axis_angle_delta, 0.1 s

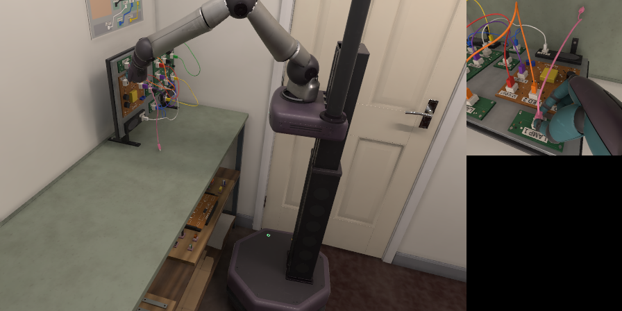R 717 -1 1207, 73 -68 -5, -10 -3 -100, 0, tips 16 36 124, 16 57 125, 6 45 62, -10 43 56, -22 41 51. Base. Camera 120 1258 1667, 11 -84 -53, -98 -17 7

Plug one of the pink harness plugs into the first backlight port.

position: 0.0 0.0 0.0; rotation: 0.07 -0.40 0.91 0.2; gripper: 0.0; thumb: -0.1 2.4 -1.0; index: 0.4 -2.3 -1.1; middle: 0.0 0.0 0.0; ring: 0.0 0.0 0.0; little: 0.0 0.0 0.0
base: 0.0 0.0 0.0
